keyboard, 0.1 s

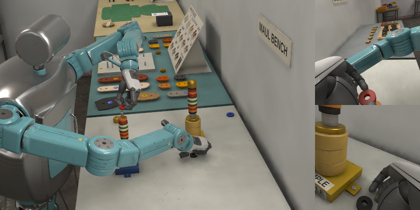R 86 898 1442, -13 87 48, 96 -1 28, 24, tips 16 19 106, 17 74 107, 6 43 74. L -154 672 1389, -39 87 -31, -61 2 80, 14, tips 17 -26 107, 17 -66 108, 7 -45 64. Base. Camera 902, -2 43 90, 100 5 0

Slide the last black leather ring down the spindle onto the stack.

R> a1 f2 x5 index -1 -1 0 L> a1 f3 x14
